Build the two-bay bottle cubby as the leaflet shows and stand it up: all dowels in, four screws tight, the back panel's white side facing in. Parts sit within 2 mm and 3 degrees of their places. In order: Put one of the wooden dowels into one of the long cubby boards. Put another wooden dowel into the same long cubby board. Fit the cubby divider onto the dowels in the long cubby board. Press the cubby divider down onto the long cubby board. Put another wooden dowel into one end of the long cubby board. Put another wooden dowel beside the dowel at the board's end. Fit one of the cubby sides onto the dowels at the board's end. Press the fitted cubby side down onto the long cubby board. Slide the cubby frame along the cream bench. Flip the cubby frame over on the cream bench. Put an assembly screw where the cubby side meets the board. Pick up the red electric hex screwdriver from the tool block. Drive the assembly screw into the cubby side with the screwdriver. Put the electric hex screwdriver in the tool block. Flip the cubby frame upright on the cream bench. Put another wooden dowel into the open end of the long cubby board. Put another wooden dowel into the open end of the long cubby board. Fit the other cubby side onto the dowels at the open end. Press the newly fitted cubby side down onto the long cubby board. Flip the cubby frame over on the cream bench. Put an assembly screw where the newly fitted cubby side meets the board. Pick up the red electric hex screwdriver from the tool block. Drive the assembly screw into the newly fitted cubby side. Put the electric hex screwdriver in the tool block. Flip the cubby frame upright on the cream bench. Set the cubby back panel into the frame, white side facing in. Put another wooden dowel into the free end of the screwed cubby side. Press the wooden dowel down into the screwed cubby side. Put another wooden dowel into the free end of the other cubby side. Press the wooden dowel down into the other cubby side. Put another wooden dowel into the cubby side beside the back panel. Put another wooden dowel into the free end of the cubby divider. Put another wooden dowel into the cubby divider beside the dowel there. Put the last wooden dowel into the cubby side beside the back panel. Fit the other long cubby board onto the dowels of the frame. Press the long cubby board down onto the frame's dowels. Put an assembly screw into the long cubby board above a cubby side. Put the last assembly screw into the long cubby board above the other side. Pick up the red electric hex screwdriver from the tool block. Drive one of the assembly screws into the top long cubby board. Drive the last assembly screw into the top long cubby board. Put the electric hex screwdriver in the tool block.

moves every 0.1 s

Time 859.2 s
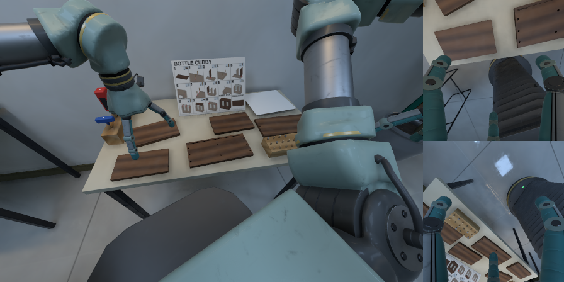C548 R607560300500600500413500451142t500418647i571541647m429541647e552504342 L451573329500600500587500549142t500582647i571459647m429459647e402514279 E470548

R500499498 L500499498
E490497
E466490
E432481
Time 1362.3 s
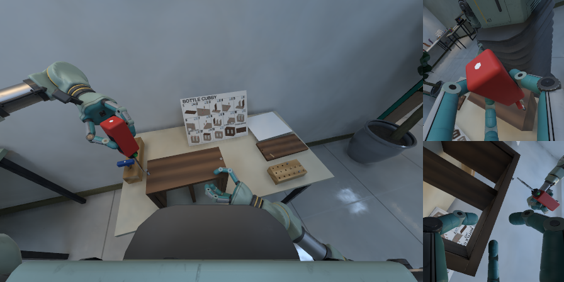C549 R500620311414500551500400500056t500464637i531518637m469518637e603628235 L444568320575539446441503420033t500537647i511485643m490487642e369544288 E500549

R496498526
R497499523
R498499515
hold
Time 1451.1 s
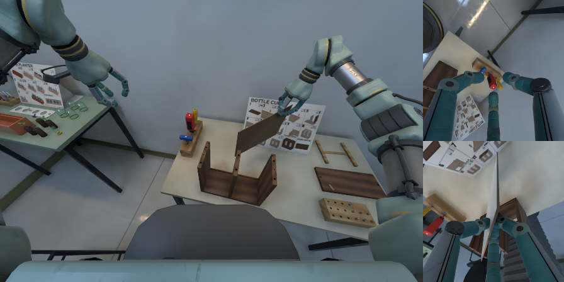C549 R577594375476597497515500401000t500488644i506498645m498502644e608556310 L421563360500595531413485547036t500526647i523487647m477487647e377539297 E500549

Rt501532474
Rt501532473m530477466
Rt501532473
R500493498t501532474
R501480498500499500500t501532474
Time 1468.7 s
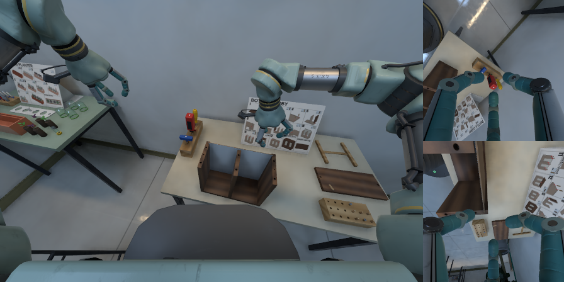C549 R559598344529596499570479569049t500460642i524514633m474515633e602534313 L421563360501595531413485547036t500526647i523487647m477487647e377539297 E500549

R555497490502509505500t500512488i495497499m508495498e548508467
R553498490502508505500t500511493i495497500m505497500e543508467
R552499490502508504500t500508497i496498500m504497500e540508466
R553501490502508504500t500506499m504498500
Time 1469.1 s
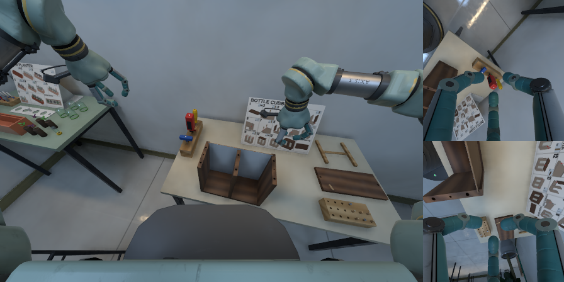C549 R575597342524597499577482561030t500473633i518510633m481511633e617536302 L421563360500595531413485547036t500526647i523487647m477487647e377539297 E500549

R555502490502509504500t500505500i498499500
R555504490502509504500t500505500
R553505490502509504500t500503499i499499499
R551507490502508504500t500503499i497498499m502499499
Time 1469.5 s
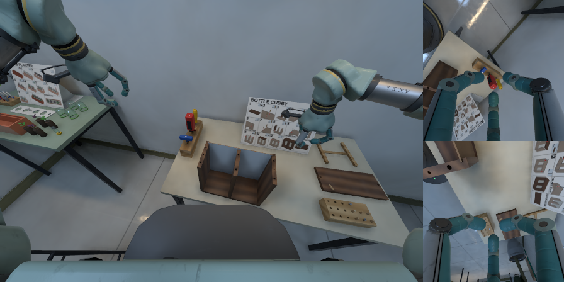C549 R592599339519598499583484553024t500478632i516510632m484509632e628539289 L421563360500595531413485547036t500526647i523487647m477487647e377539298 E500549

R552509490502508504500t500501500i500499500m500500501
R553511490502509504500t500502500i498499499m502498499
R554513489501509504500i501501501m499500501
R551515490501509504500t500502500
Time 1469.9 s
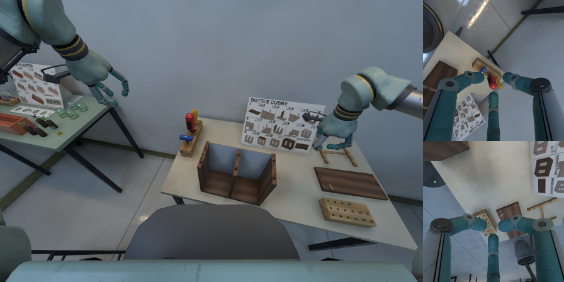C549 R608603336514599499588488545021t500480632i515509632m485509632e636542277 L421563361500595531413485547036t500526647i523487647m477487647e377539298 E500549

R547516490501508504500
R546519491501508504500m499501500
R548522491501508504500i501500500
R548526491501508504500
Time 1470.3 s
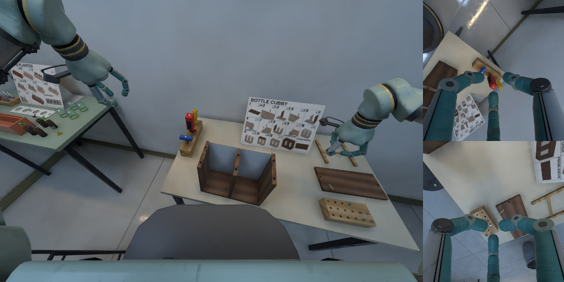C549 R623609333509600499593492537022t500481632i516509633m483509633e640546268 L421563361500595531413485547036t500526647i523487647m477487647e377539298 E500549

R545528491501507504500
R541529491501507503500
R538531492501506503500
R537535493501506503500
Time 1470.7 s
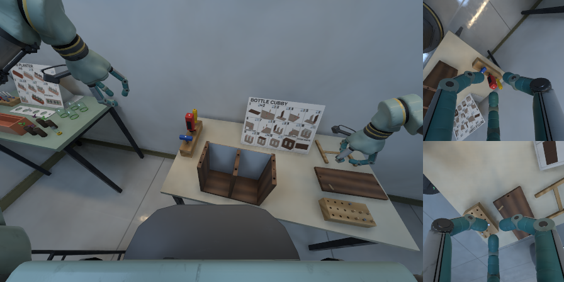C549 R636619331505600499595495530022t500481632i517509633m483510633e642550262 L421563361500595531413485547036t500526647i523487647m477487647e377539298 E500549

R536540493501506503500
R533542493501506502500
R529542493501505502500
R525544494501504502500
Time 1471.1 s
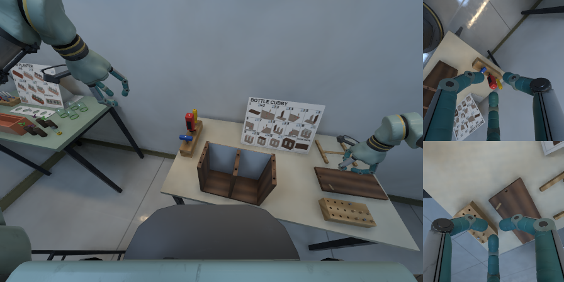C549 R646633329502600499597498524022t500481632i517509633m483510633e642553261 L421563361500595531413485547036t500526647i523487647m477487647e377539298 E500549

R522547495501504502500
R519550495
R516551496500503501500
R513556496
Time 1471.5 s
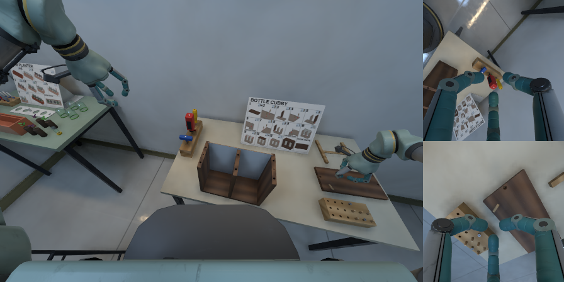C549 R653649328500600499598500521022t500481632i517509633m483510633e641559264 L421563361500595531413485547036t500526647i523487647m477487647e377539298 E500549

R511562497500502500500
R508560497
R506552497501501500500
R503535498
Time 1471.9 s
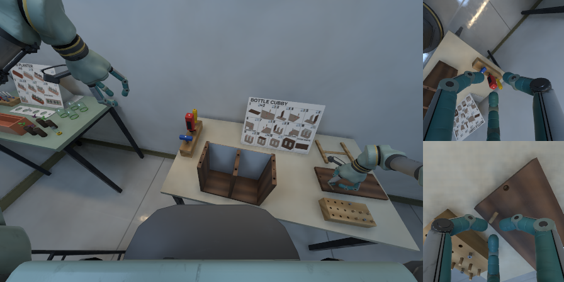C549 R655668327499600499598501519022t500481632i517509633m483510633e637568271 L421563361500595531413485547036t500526647i523487647m477487647e377539298 E500549

hold
hold
hold
hold
hold
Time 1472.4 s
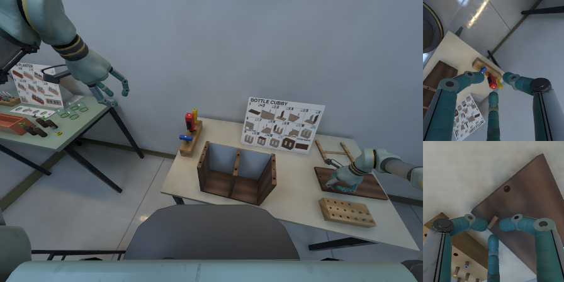C549 R656671327499600500598501519022t500481632i517509633m483510633e636572273 L421563361500595531413485547036t500526647i523487647m477487647e377539298 E500549

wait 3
R498498499
R497498500
hold
hold
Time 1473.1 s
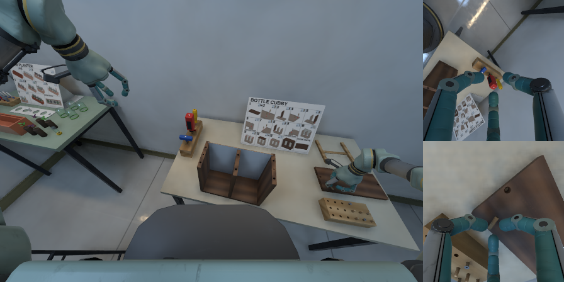C549 R655671328499600500598501519022t500481632i517509633m483510633e636572273 L421563361500595531413485547036t500526647i523487647m477487647e377539298 E500549

R499498499
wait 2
R500503500
R500509501500501499500
R500512501
R500511501
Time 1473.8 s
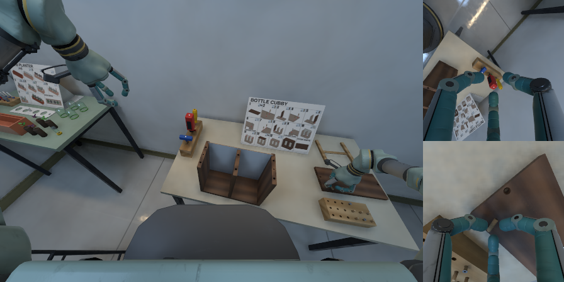C549 R655673328500600500598500519022t500481632i517509633m483510633e635573274 L421563361500595531413485547036t500526647i523487647m477487647e377539298 E500549

R500509500
R499508499
R499506499
hold
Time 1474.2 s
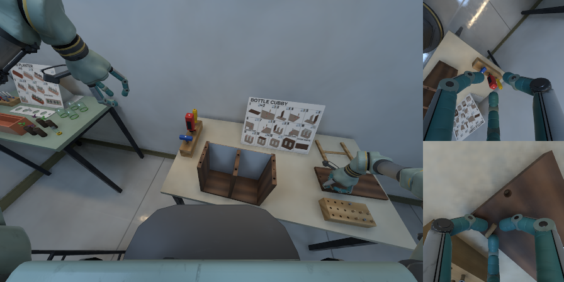C549 R656676328500600500598500518022t500481632i517509633m483510633e633576275 L421563361500595531413485547036t500526647i523487647m477487647e377539298 E500549

hold
hold
Rt500504500i496498500m504498500
Rt500505500
Ri496498500m504498500
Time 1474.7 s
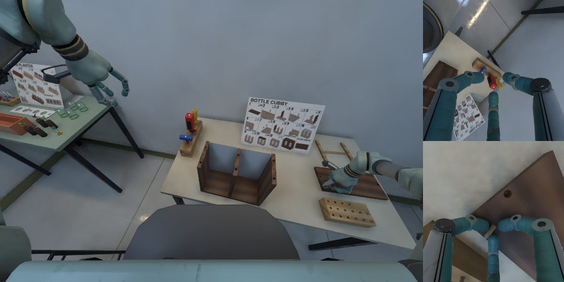C549 R656677328500600500598500518016t500484632i514508632m486508633e633576276 L421563361500595531413485547036t500526647i523487647m477487647e377539298 E500549

Rt500504500i496498500m504498500
Rt500504500i496498500m504498500
Rt500504500i496498500m504497500
Rt500499500i500499500m500499500
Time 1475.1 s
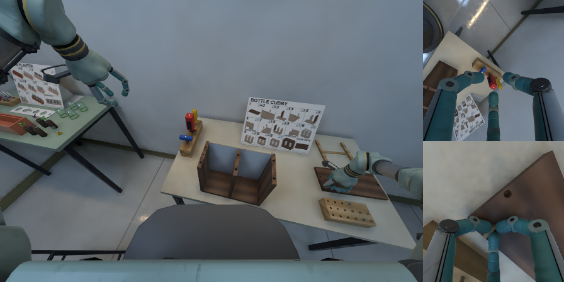C549 R656677328500600500598500518008t500488633i510506633m490507633e633576276 L421563361500595531413485547036t500526647i523487647m477487647e377539298 E500549

Rt500501499i498498498m502498498
Rt500503498i496497497m503497497
Ri496498497m503498497
Ri497498498m503498498
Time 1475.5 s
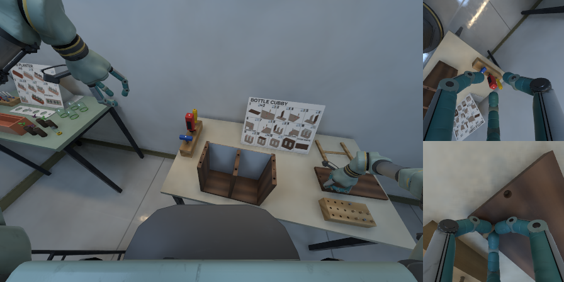C549 R656677328500600500598500518007t500488632i509506632m490506632e633576276 L421563361500595531413485547036t500526647i523487647m477487647e377539298 E500549

Rt500503498
Ri498497498
Rm502497498
hold
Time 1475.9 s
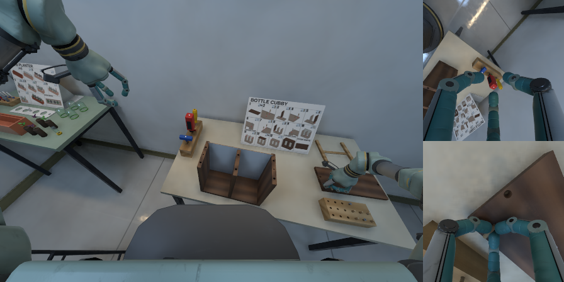C549 R656677328500600500598500518006t500488632i509506632m491506632e633576276 L421563361500595531413485547036t500526647i523487647m477487647e377539298 E500549

hold
R499496499
R499493499
R499490499
R499487499
